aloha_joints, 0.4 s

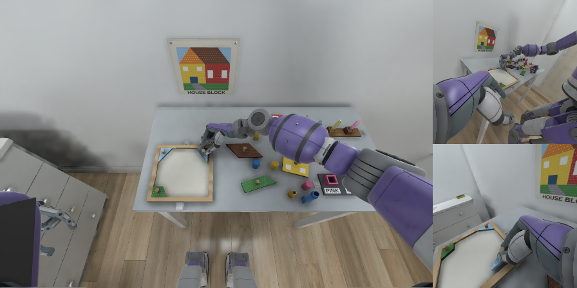R joints 54 27 -69 73 104 -40 -14, 413 43 42, -47 53 -70, 76 65 -1, 3, tips 16 32 125, 16 56 126, 6 44 68, -10 41 61. L joints -48 51 39 100 127 -79 -47, 130 354 140, -38 -66 -64, -87 49 1, 27, tips 15 -18 125, 15 -75 126, 7 -44 74, -10 -40 66. Torso joints 512. Base. Head 0 59. Camera 102 0 592, 52 0 -86, 0 -100 0
[-0.845, 0.885, 0.684, 1.753, 2.209, -1.383, -0.828, 0.28, 0.015, -0.018, 0.125, 0.015, -0.075, 0.126, 0.007, -0.044, 0.074, -0.010, -0.040, 0.066, 0.935, 0.469, -1.199, 1.280, 1.819, -0.701, -0.243, 0.03, 0.016, 0.032, 0.125, 0.016, 0.056, 0.126, 0.006, 0.044, 0.068, -0.010, 0.041, 0.061, 0.512, 0.000, 0.000, 0.000, 0.001, 1.029]

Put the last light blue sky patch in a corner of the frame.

[-0.845, 0.884, 0.683, 1.752, 2.209, -1.383, -0.828, 0.27, 0.015, -0.018, 0.125, 0.015, -0.075, 0.126, 0.006, -0.044, 0.073, -0.010, -0.040, 0.066, 0.926, 0.463, -1.188, 1.269, 1.828, -0.700, -0.270, 0.00, 0.016, 0.039, 0.123, 0.017, 0.051, 0.125, 0.006, 0.044, 0.068, -0.010, 0.041, 0.061, 0.512, 0.000, 0.000, 0.000, 0.001, 1.028]
